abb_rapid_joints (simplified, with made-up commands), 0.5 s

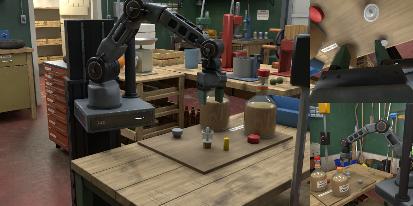R joints -36 31 90 0 60 36, 462 298 180, 0 1 -100, 0 -100 -1, 59. Torso joints 492. Camera 1564 -403 497, -89 38 -25, 40 92 0
MoveAbsJ [-36.4,30.7,89.6,0.5,59.6,36.0], v10, fine, tool0;
g_MoveTo 59.4;
Set_torso [492.2];

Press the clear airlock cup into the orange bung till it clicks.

MoveAbsJ [-30.0,39.0,87.4,0.2,53.4,29.8], v200, fine, tool0;
